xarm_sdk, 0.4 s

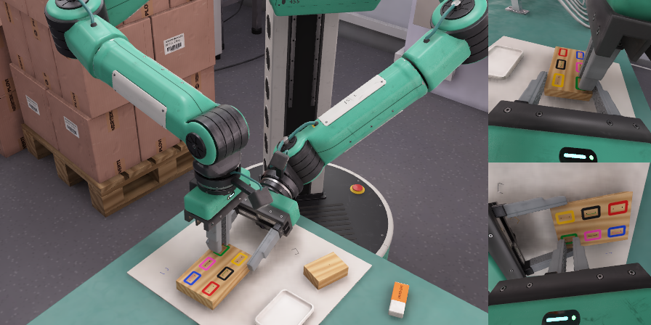R 678 -301 42, 1 -1 -100, 74 -67 2, 11. L 689 -280 25, 69 -64 -33, -68 -73 1, 72. Camera 1404 -353 751, -79 10 -60, 13 99 0
right.set_servo_cartesian([678.1, -301.2, 41.8, 179.1, 0.1, 47.8])
right.set_gripper_position(88)
left.set_servo_cartesian([688.7, -279.8, 25.4, 177.8, -70.7, -40.7])
left.set_gripper_position(555)

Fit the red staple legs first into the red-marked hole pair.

right.set_servo_cartesian([677.6, -300.5, 45.4, 179.3, 0.0, 47.8])
right.set_gripper_position(0)
left.set_servo_cartesian([689.1, -279.7, 20.9, 179.3, -70.1, -42.0])
left.set_gripper_position(478)
